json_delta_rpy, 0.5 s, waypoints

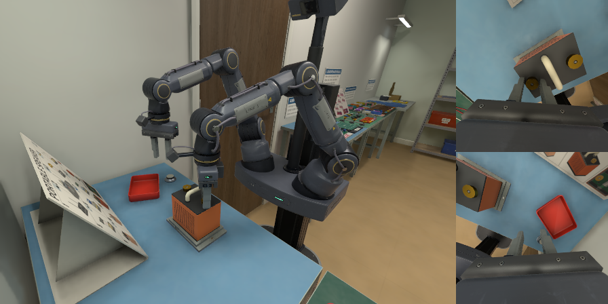R 520 -237 179, 0 0 -100, 54 -84 0, 35. L 530 13 131, 0 0 -100, -58 -82 0, 32. Base. Camera 859 395 499, -67 -63 -40, -70 71 6

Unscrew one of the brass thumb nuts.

{"left": {"position": {"x": 0.5, "y": -0.6, "z": -0.4}, "rotation": {"roll": 0.0, "pitch": 0.1, "yaw": -62.5}}, "base": {"forward": -0.2, "left": 0.1, "turn_left": 0.0}}
